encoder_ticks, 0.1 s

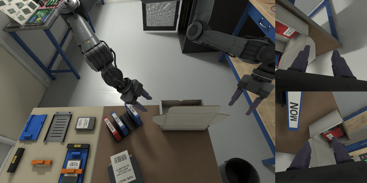R joints 77 36 -86 72 -55 15 61, 627 -127 155, 16 58 -80, -92 38 10, 52. L joints 39 -17 34 84 -15 -92 -65, 679 246 185, 49 -35 -80, 76 62 19, 54. Torso joints 509. Base. Camera 940 -117 710, -56 -7 -82, 0 100 -9
2922,2455,1073,2867,1426,2214,2745,52,2492,1859,2433,3003,1880,997,1308,54,509,0,0,2048

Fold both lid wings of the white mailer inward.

2961,2444,1021,2833,1451,2269,2649,52,2543,1854,2501,2949,1836,956,1227,54,507,0,0,2048
